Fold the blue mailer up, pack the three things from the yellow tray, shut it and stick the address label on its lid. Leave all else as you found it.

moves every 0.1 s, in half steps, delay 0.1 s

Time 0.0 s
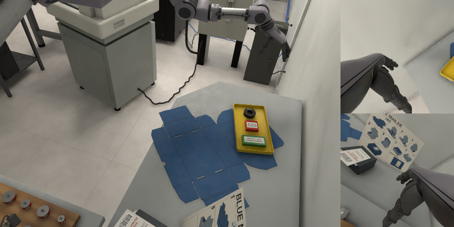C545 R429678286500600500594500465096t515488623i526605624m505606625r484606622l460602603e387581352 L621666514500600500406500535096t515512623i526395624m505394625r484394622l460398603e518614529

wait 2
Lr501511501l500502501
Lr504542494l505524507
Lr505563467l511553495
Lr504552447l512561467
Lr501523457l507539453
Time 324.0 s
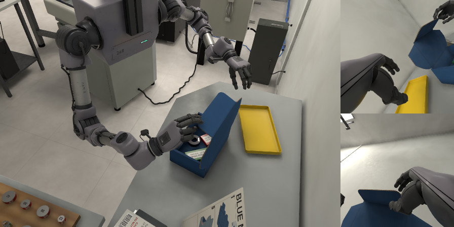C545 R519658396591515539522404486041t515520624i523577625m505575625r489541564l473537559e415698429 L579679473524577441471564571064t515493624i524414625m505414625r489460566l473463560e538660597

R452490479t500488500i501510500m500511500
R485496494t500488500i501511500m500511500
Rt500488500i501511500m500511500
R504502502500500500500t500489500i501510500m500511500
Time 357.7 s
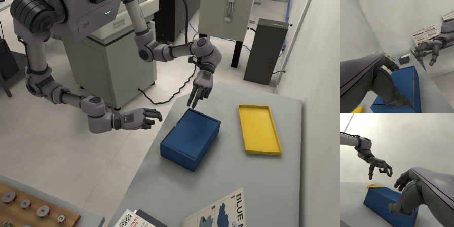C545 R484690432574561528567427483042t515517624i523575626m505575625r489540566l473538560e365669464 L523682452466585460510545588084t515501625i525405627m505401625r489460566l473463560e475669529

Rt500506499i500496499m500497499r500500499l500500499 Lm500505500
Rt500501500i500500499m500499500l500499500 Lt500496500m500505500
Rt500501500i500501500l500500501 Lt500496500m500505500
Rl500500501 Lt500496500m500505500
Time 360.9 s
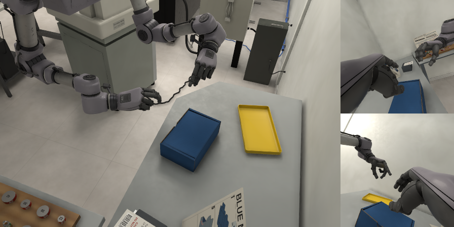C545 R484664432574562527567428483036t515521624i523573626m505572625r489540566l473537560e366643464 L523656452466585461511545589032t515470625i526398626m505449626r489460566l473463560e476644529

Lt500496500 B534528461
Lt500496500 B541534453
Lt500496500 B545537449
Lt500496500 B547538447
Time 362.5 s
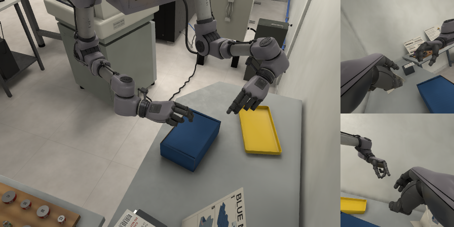C545 R514664410579561498556427459036t515521624i523573626m505572625r489540566l473537560e415643483 L557656414454585476542545579016t515457625i525405627m505449626r489460567l473463560e541644503

Lt500497498i501493498m500502499r500500499
Lt500492496i501496499m500505497r500500497l500500498
Lt501487494i500499500m500507496l500500497
Lt501491497i500499500m500505498r500500497
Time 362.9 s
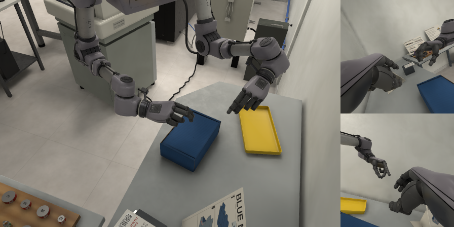C545 R514664410579561498556427459036t515521624i523573626m505572625r489540566l473537560e415643483 L557656414454585476542545579014t516455623i525403627m505450625r489460565l473462559e542644503

Lt500500501i501495499m500502500r500500497l500500497
Lm500501500r500500497
Lt499503501r500500497l500500498
Lr500499498l500499499
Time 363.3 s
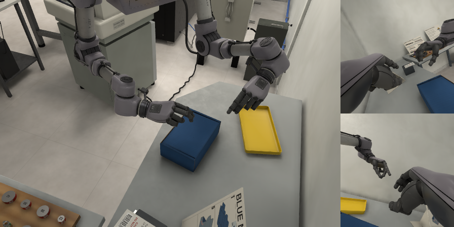C545 R514664410579561498556427459036t515521624i523573626m505572625r489540566l473537560e415643483 L557656414454585476542545579012t517453623i525400626m505451625r489460561l473462555e542644503

Lr500499499
Lr500499500
Lr500500501
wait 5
R471518473496490500500
R444538444493484501500
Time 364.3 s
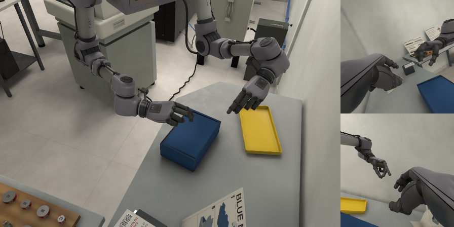C545 R514664409579561499556427460036t515521624i523573626m505572625r489540566l473537560e415643483 L558656414454585476542545579013t517453623i525400626m505451625r489459560l473462555e542644503

R429540425494488503500
R435538428497494505500
R439540432498500504500
R438542430497506505500
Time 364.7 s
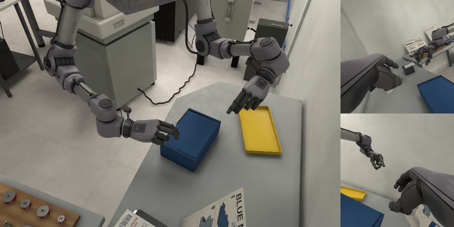C545 R499674394577563503561427468036t515521624i523573626m505572625r489540566l473537560e395639457 L558656414454585476542545579013t517453623i525400626m505451625r488459560l473462555e542644503

R443542430497510505500
R446546432495512504500
R446548432493512505500
R448548433493514505500
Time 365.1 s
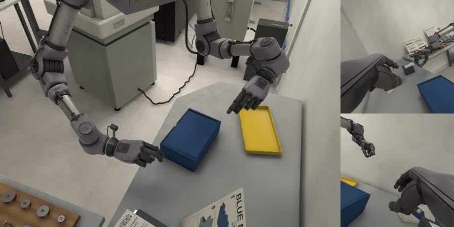C545 R486683379575566495560428466036t515521624i523573626m505572625r489540566l473537560e389634444 L557656414454585476542545579013t517453623i525400626m505451625r488459560l473462555e542644503

R446548432490516506500
R446546432488516505500
R446542432486516504500
R447540430484518505500
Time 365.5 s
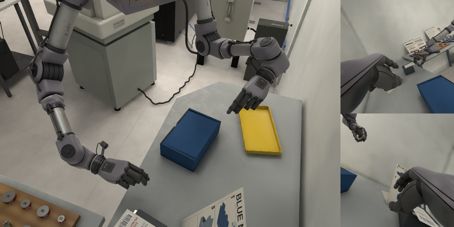C545 R474694363572567481559427465036t515521624i523573626m505572625r489540566l473537560e392633436 L557656414454585476542545579013t517453623i525400626m505451625r488459560l473462555e542644503

R444536431481522506500
R448530437481522506500
R467518461488514505500
R490506485
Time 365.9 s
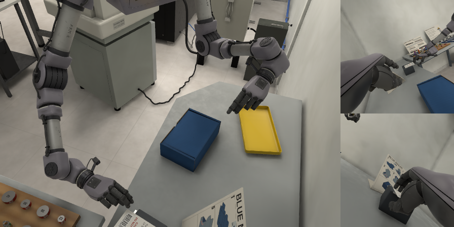C545 R462701348565566462556425466036t515521624i523573626m505572625r489540566l473537560e398633428 L557656414454585476542545579013t517453623i525400626m505451625r488459560l473462555e542644503

hold
R502500501500500500500
hold
R500500500
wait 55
R501500485
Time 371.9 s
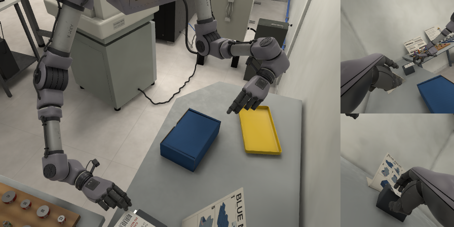C545 R462701347564566461556425466036t515521624i523573626m505572625r489540566l473537560e399633427 L557656414454585476542545579013t517453623i525400626m505451625r488459560l473462555e542644503

R501500469
R503498461
R505500462
R505500462
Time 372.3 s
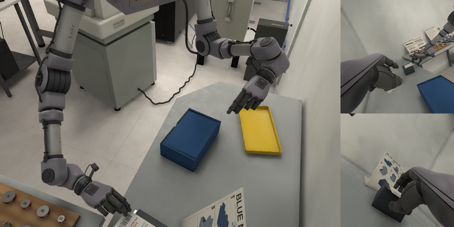C545 R462701341565566461556424466036t515521624i523573626m505572625r489540566l473537560e403633422 L557656414454585476542545579013t517453623i525400626m505451625r488459560l473462555e542644503

R506500464
R504500477
hold
hold
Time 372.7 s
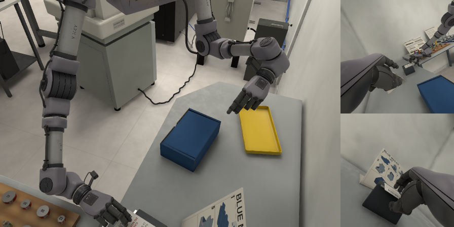C545 R463701334565565461556424466036t515521624i523573626m505572625r489540566l473537560e411630413 L557656414454585476542545579013t517453623i525400626m505451625r488459560l473462555e542644503

hold
hold
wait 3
Rt500503500i500496500m500498500
Rt500505500i499494500m500495500
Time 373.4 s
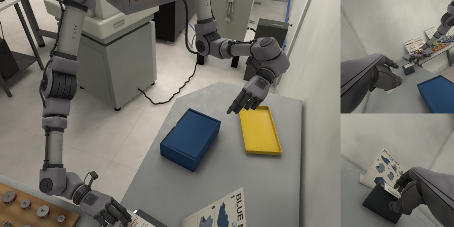C545 R463701334564566461556425466036t515521624i523573626m505572625r489540566l473537560e411630413 L557656414454585476542545579013t517453623i525400626m505451625r488459560l473462555e542644503

hold
Rt500504500i499494500m500495500
Rt500504500i499494500m500495500
Rt500504500i499494500m500495500
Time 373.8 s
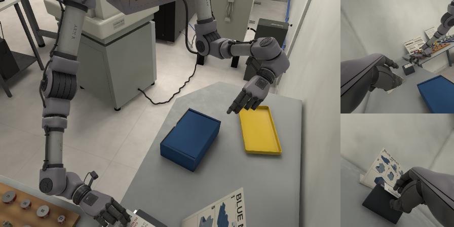C545 R463701334564566461556425466025t516526624i522566626m505566625r489540566l473537560e411630413 L557656414454585476542545579013t517453623i525400626m505451625r489459560l473462555e542644503

Rt499504500i499494500m500495500
Rt499504500i499494500m500495500
Rt500504500i499494499m500495500
Rt500504500i499493499m500495500
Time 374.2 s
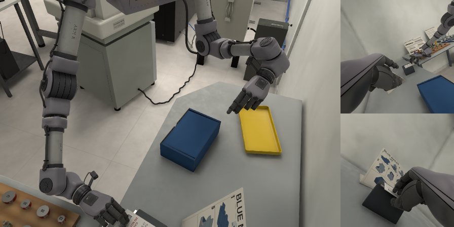C545 R463701334564566461556425466013t515531624i521558626m505560625r489540566l473537560e411630413 L557656414454585476542545579013t517453623i525400626m505451625r488459560l473462555e542644503

Rt500505500i500498499m500495500
Rt500505500m500501500
Rt500506500m500501500
Rt500505498i500497499m500496498r500500499l500500499
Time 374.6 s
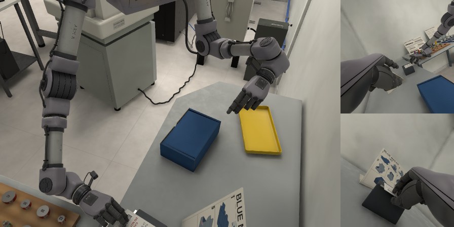C545 R463701334565566461556424466009t515534625i521557625m505558626r489540566l473537560e411630414 L557656414454585476542545579013t517453623i525400626m505451625r488459560l473462555e542644503

Rt501507497i499494498m500493497r500500498l500500498
Ri499493498m500492497r500500497
Rm500493498l500500498
Rt500504499r500500498l500501498
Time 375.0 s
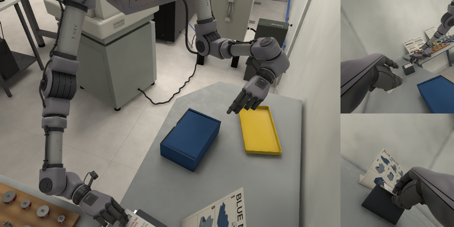C545 R463701334565565461556424466004t515538623i521556625m505558625r489541564l473537558e411630414 L557656414454585476542545579013t517453623i525400626m505451625r488459560l473462555e542644503

hold
hold
Rt500505499
Rt500507498i500495498m500494497r500500499
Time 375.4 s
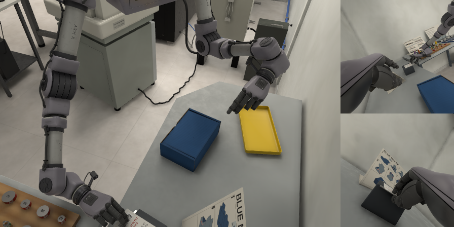C545 R463700334565565461556424466004t515537624i521555625m505557626r489541563l473538557e410630414 L557656414454585476542545579013t517453623i525400626m505451625r488459560l473462555e542644503

Rt501508498i500494498m500493497l500500499
Rt501508498i499493498r500500499
Rt501509497m500492496r500501499
Rt501509497i499492497m500491496r500501499l500500499
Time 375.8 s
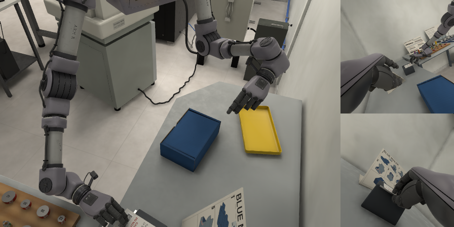C545 R463700334565565461556424467002t515539623i521555625m505557626r489541562l473538556e410630414 L557656414454585476542545579013t517453623i525400626m505451625r488459560l473462555e542644503

R499502502t501510497i499491497r500500499
R499490502t501510497i499490496m500490495r500500499l500500499
R496476503t501510496i499490496r500500499
R496460507t501511496i499489496r500500499l500501499
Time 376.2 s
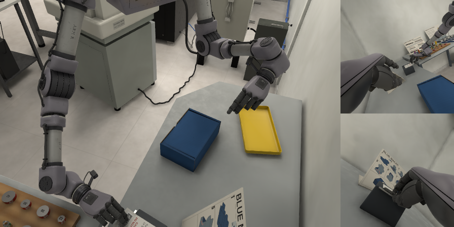C545 R463698334565565461556424466000t515541623i521553625m505553624r488541560l473538555e408631415 L558656414454585476542545579013t517453623i525400626m505451625r489459560l473462555e542644503

R496444511t502513495i499490496m500493497r500500499l500501499
R503428515t502514495r500501498
R507420515t502515494i499490496l500500499
R509416516t502517493i499489495m500493497l500500499
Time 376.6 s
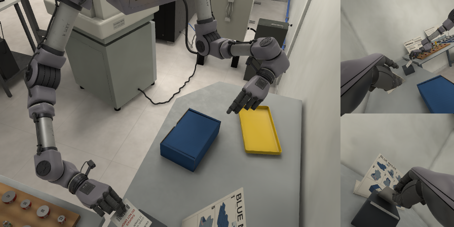C545 R463685337564566461557425466000t515541623i521552625m505552624r488542559l473539554e395629423 L557656414454585476542545578013t517453623i525400626m505451625r488459560l473462555e542644503

R507430515t503518493i499488495m500492496
R504464509t503519492r500500499l500500499
Rt503520491i499487494m500491495
R503500499t503521490i499486493m500490495l500501499
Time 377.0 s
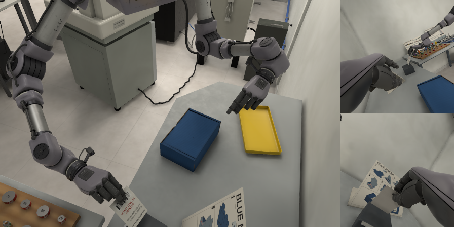C545 R464674339564566461557425466000t515541623i521551625m505552624r488542558l472539553e383621425 L557656414454585476542545579013t517453623i525400626m505451625r489459560l473462555e542644503

hold
Rt504523489i499485493r500501499l500501499
hold
hold
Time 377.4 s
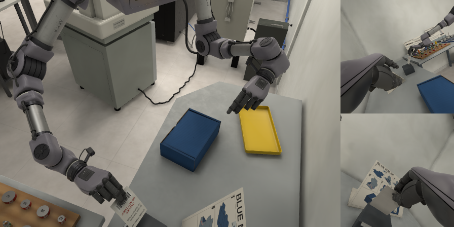C545 R464674339564566461556425466000t515541623i521551625m505551624r488543557l472540552e384622425 L557656414454585476542545579013t517453623i525400626m505451625r489459560l473462555e542644503

hold
hold
hold
hold
hold
hold
hold
hold
hold
hold
hold
hold
Ri499484492r500500499
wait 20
Rt504523490i499483492m500491496
hold
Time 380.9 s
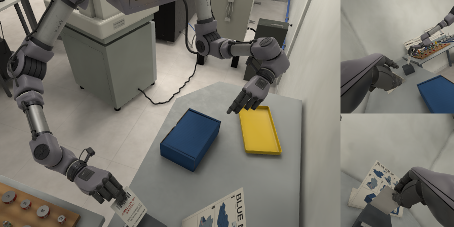C545 R464674339564566461556425466000t515541623i521551625m505551624r488543555l472540551e384622425 L557656414454585476542545579013t517453623i525400626m505451625r488459560l473462555e542644503

R516496520501500498500 L498508504499500502500
R546492550501498494500 L493520508498500504500
R562492570501496494500 L492530511498500504500i500499500
R566490575501494494500 L492530511495498504500
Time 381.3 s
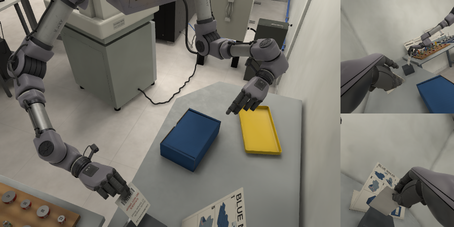C545 R469673344566565461555424466000t514541623i521551625m505551625r488543555l472540551e383623427 L557658415453584475542546578013t517453623i525400626m505451625r488459560l473462555e541644505

R562490575500494491500 L490526510494498503500
R559490576499494490500 L490526510494498503500
R559490580496492491500 L489528512494498503500
R557492579493492492500 L489528512494498503500
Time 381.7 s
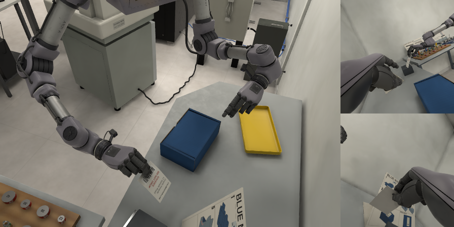C545 R483670361571560464551420468000t514541623i521551625m505551625r488543555l472540551e385628437 L554664417450582471539551577013t517453623i525399626m505451625r488459560l473462555e539646509

R556494581492492493500 L487528511494496503500
R557496584492492493500 L486528513494496503500
R554500584490494492500 L485530515494496503500
R552506583489496494500 L486530513494496503500
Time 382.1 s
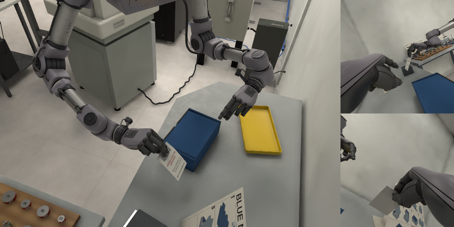C545 R496669379576554465549416476000t514541623i521551625m505551625r488543555l472540551e391636451 L551670419449579466536555575013t517453623i525399626m505451625r489459560l473462555e537647515

R551510585491498495500 L483530514494494503500
R549514586493500496500 L484530512492494502500
R544518586496502495500 L483530514494494503500
R544518590499506497500 L484530512494494503500
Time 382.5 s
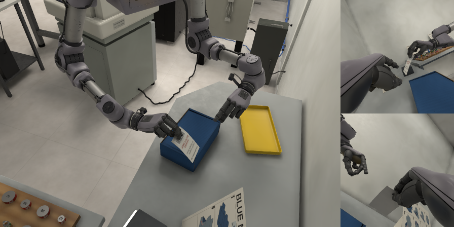C545 R508670398578548461545413482000t514541623i521551625m505551625r488543555l472540551e403642471 L548677422449576460532560573013t517453623i525399626m505451625r488459560l473462555e533648520

R540518590504512497500 L484530512494494503500
R538516594506518497500 L485534515494494503500
R526512569506514497500i499483491 L490526510495494504500
R511504531 L495512504
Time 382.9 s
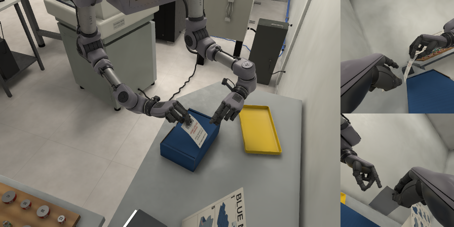C545 R517674418575547454541412477000t514541623i521551625m505551625r488543555l472540551e418640496 L545684425449573454527564572013t517453623i525399626m505451625r488459560l473462555e530649525

R499500502500500500500
hold
R500502500
hold
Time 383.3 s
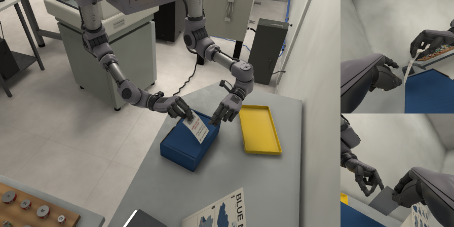C545 R518674421574547453540412475000t514541623i521550624m505551625r488543555l472540551e421638500 L544685425448572453525565572013t517453623i525399626m505451625r489459560l473462555e530649526

hold
hold
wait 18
Rt504523490i499482491m500492496
hold
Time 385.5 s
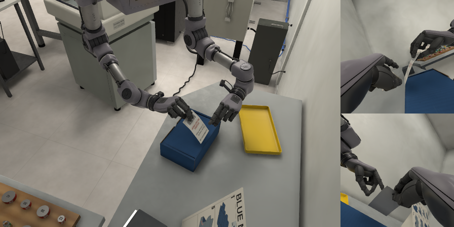C545 R518675421575547453540412475000t514541623i521550624m505551625r488543555l472540551e421638500 L544685425448572453525565572013t517453623i525399626m505451625r489459560l473462555e530649526

hold
hold
R500518500
R497534501
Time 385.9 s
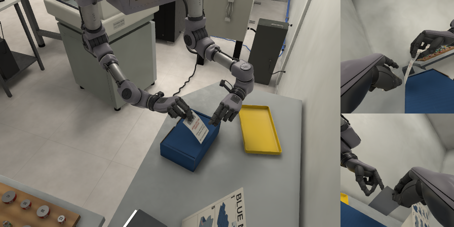C545 R518675421575547453540412475000t514541623i521550625m505551625r488543555l472540551e421638500 L544685425448572453525565572013t517453623i525399626m505451625r488459560l473462555e530649526

R492536502
R487534507
R485532510 L498502499
R482532513 L498504495
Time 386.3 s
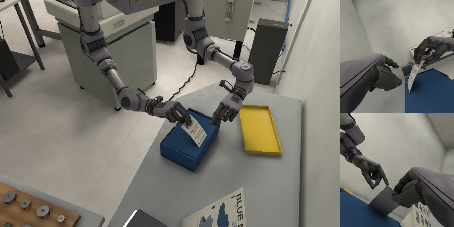C545 R517682422575547453540412475000t514541623i521550625m505551625r488543555l472540551e419640495 L544685425449572453525565572013t517453623i525399626m505451625r488459560l473462555e530649526

R480534512 L496506491498502499500
R484532509 L494508490
R493520505 L497508494
L499502497
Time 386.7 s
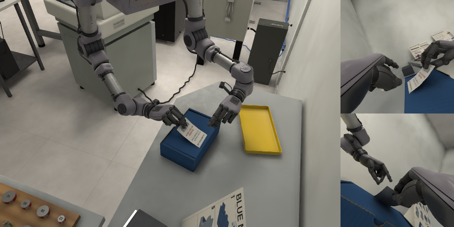C545 R513689425575547453540412475000t514541623i521550625m505551625r488543555l472540551e417641493 L543687423448571453526566571013t517453623i525399626m505451625r488459560l473462555e529649523

hold
R500500500 L500500500
hold
hold
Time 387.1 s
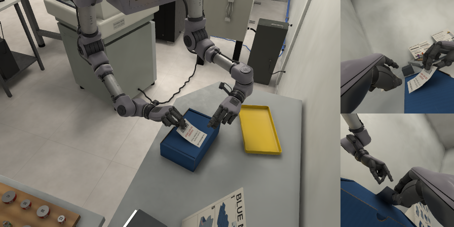C545 R513690425575547453540412475000t514541623i521550625m505551625r488543555l472540551e417641492 L543687423448571453526566571013t517453623i525399626m505451625r488459560l473462555e529649523

hold
hold
R500500500500502500500
hold
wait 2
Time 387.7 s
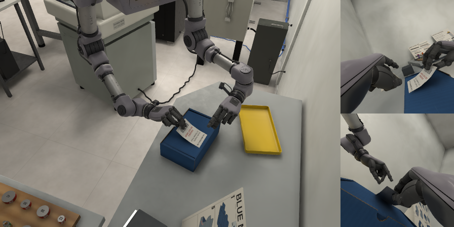C545 R513690425574547452540412475000t514541623i521550625m505551625r488543555l472540551e417641493 L543687423448571453526566571013t517453623i525399626m505451625r488459560l473462555e529649523

hold
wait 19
Rt505522490i498482490
hold
hold
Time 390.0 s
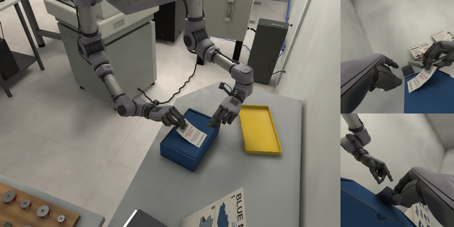C545 R513690425574547452540412475000t515541623i521550625m505551625r488543555l472540551e417641493 L543687423448571453526566571013t517453623i525399626m505451625r488459560l473462555e529649523

hold
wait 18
Li500497499
Li499507502
Li499507502
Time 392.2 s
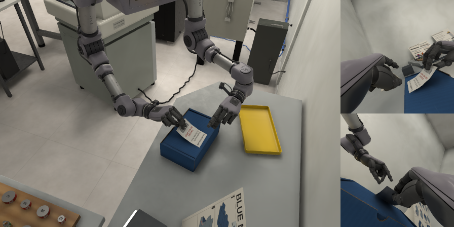C545 R513690425574547452540412475000t515541623i521550624m505551625r488543555l472540551e417641493 L543687423448571453526566571013t517453623i525399626m505451625r488459560l473462555e529649523

hold
Li499507501
Li499507501
Li499507501
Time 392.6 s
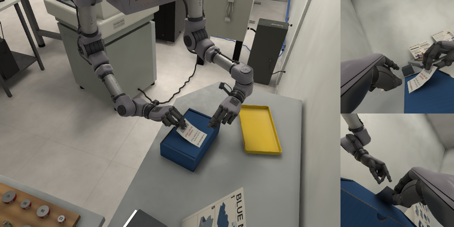C545 R513690425574547452540412475000t515541623i521550624m505551625r488543555l472540551e417641493 L543687423448571453526566571009t517453623i525407628m505451625r488459560l473462555e529649523

Li499507501
Li499507500
Li499507500
Li499507500
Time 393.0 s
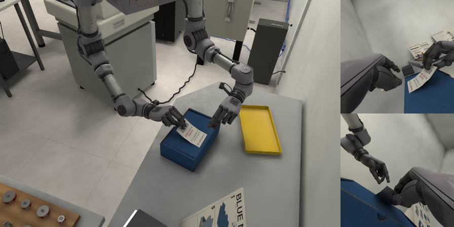C545 R513690425574547452540412475000t515541623i521550624m505551625r488543555l472540551e417641493 L543687423448571453526566571005t517453623i524415629m505451625r488459560l473462555e529649523

Li499507500
L497500501i499507500
L483504498i499507499
L468508496i499507499
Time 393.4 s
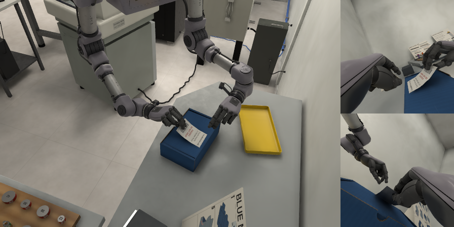C545 R513690425574547452540412475000t515541623i521550624m505551625r488543555l472540551e417641493 L543687423448572453526566571000t517453623i523425629m505451625r489459560l473462555e529649523

Rt504522491 L459508496i499507499
L461510497i499507499
L464512492i499507499
L468516487i499507498
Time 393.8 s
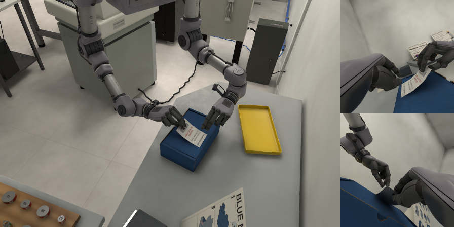C545 R512690425574547452540412475000t515541624i521550624m505551625r488543555l472540551e417641493 L535689422448571453526566571000t517453623i522434628m505451625r488459560l473462555e522649522

L475520484i500506498
L482522483
L492522489i500503499
L497522496
